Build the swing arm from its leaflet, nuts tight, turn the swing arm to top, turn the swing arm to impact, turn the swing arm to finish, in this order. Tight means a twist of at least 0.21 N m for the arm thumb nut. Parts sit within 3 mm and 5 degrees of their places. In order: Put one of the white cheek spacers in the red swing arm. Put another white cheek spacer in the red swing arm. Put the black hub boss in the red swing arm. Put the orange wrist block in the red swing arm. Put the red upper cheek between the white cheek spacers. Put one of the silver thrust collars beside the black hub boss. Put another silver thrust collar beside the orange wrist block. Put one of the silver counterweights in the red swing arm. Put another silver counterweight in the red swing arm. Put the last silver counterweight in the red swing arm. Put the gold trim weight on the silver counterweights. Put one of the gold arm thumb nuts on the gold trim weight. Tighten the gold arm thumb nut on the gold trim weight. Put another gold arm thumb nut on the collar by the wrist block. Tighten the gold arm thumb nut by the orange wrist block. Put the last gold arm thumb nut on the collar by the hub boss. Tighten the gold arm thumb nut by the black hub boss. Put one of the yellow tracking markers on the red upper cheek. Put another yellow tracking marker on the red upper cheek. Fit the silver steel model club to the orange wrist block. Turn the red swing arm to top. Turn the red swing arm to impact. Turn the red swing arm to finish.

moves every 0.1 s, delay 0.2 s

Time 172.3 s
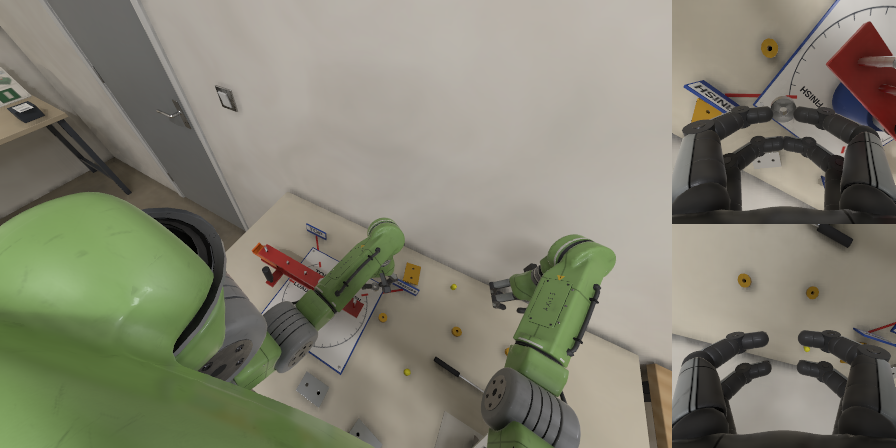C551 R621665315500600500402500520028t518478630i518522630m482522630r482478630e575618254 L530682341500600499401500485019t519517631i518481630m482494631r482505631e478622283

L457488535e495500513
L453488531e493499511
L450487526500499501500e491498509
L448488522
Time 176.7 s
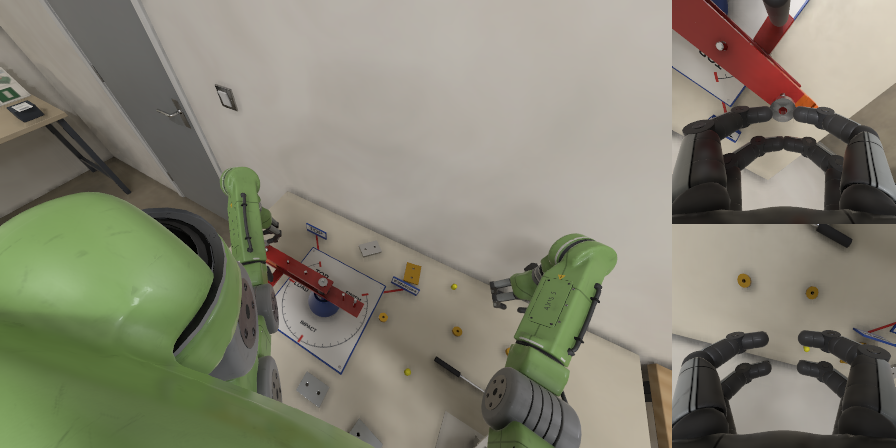C551 R621665315500600500402500520028t518478630i518522630m482522630r482478630e576617254 L443665367500600502401500485019t519516631i518481631m482494631r482505631e461619293

L500505499
L500505499
L500505499
L500505498
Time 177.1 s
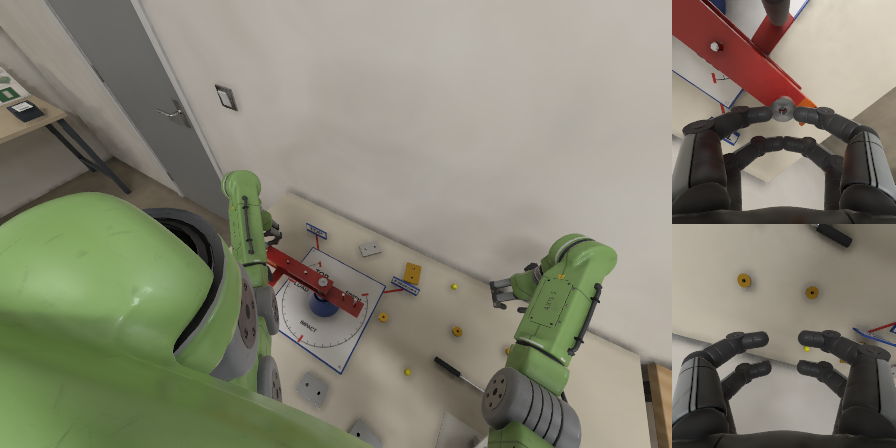C551 R621665315500600500402500520028t518478630i518522630m482522630r482478630e576617254 L443667367500600501401500484019t519516631i518481631m482494631r482505631e461620292

L500504499
L500504499
L500505499
L500505499
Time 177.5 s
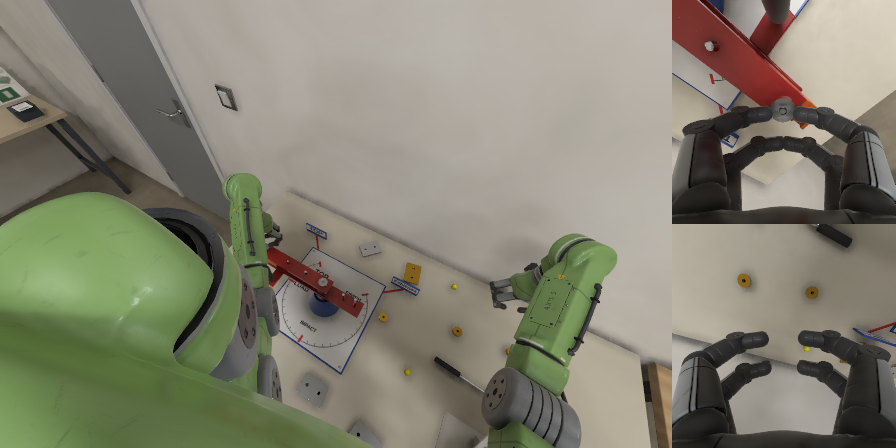C551 R621665315500600500402500520028t518478630i518522630m482522630r482478630e576617254 L443670367500600501401500484019t519516631i518481631m482494631r482505631e461621292

L500505499i501513493
L500504499i501513493
L500505498i501513493
L500504499i501513493
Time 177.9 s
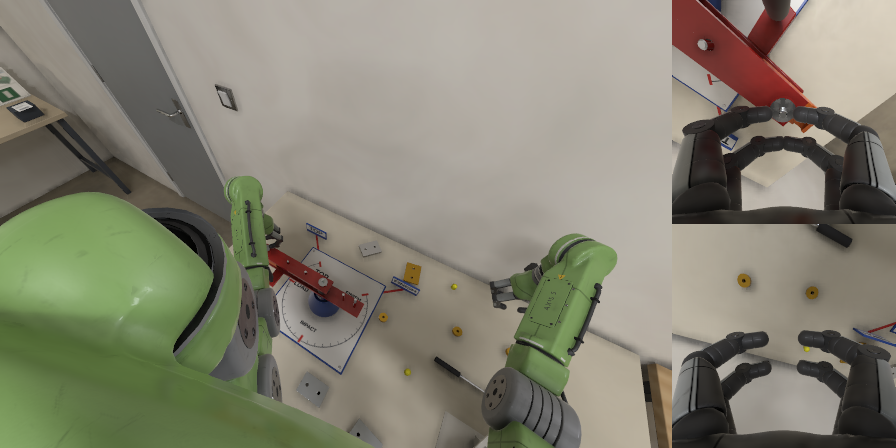C551 R621665315500600500402500520028t518478630i518522630m482522630r482478630e576617254 L443672367500600501401500485019t519516631i518481631m482494631r482505631e461622292

Li501513493
Lt499492496i501513494e500506500
Li501513494
Li501513494
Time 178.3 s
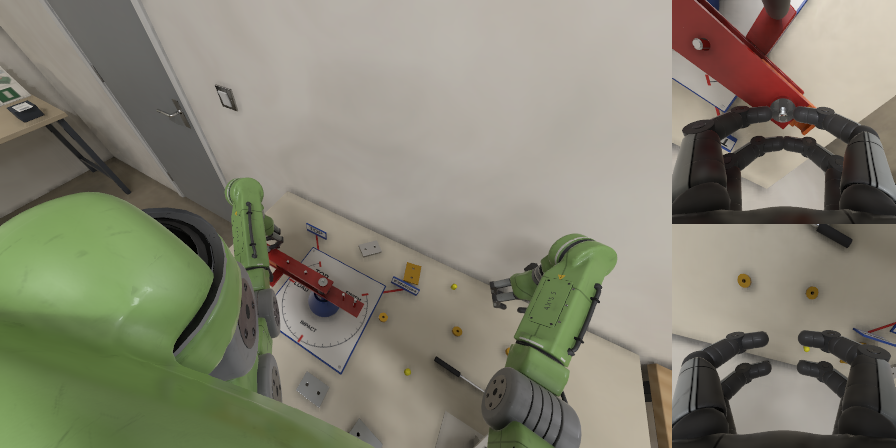C551 R621665315500600500402500520028t518478630i518522630m482522630r482478630e576617254 L443673367500600501401500484019t519516631i518481631m482494631r482505631e461623292

Li501513494
L499500499t500496498i501507497m500506497r500494497
Lt501500500i500501500m500501500r500499500
L499499499t500501500i500499500m500499500r500501500
L500498499t500502500i500498500m500498500r500502500
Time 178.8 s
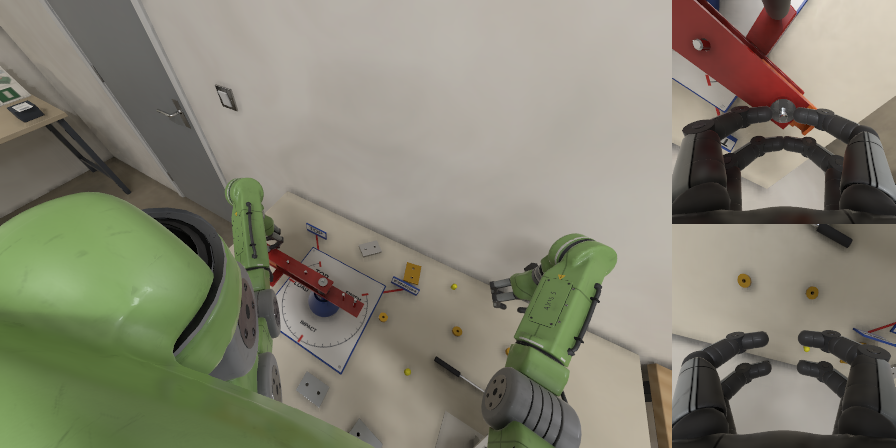C551 R621665315500600500402500520028t518478630i518522630m482522630r482478630e576617254 L443673367500600501401500484019t518516631i518481631m482494631r482506631e461623292

Lt500503500i500497500m500498499r500502499
L500498498t500506499i500493499m500489499r500511499
L500495498t500506500i500493500m500486500r500515500
L500491499t500503500i500496500m500488500r500512500
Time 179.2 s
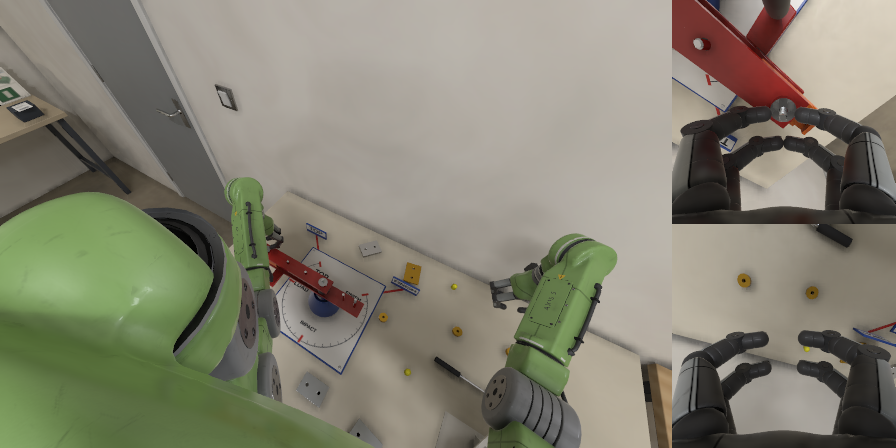C551 R621665315500600500402500520028t518478630i518522630m482522630r482478630e576617254 L443673367500600501401500484023t518518631i518479631m482492631r482508631e461623292

L500486499i500499500r500507500
L500483500i500503500
L499483499i500504500
L500485499i500504500
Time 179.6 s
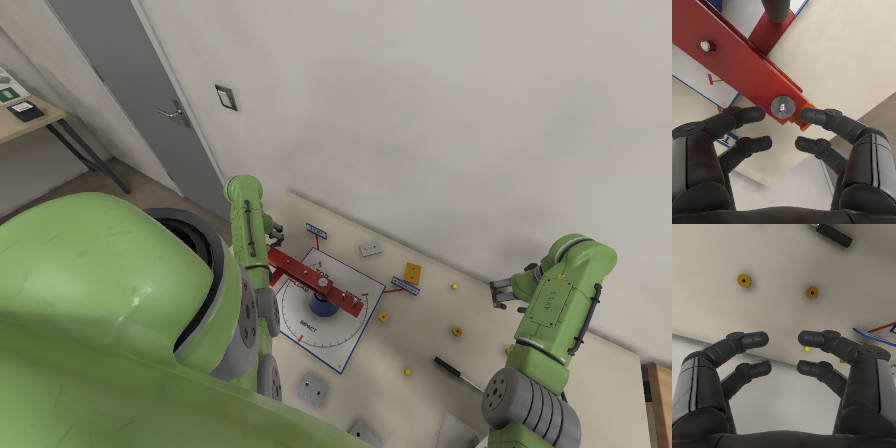C551 R621665315500600500402500520028t518478630i518522630m482522630r482478630e576617254 L443670367500600502401500484033t518523631i518474631m482479631r482521631e461622292

L500490499
L500495499
hold
hold
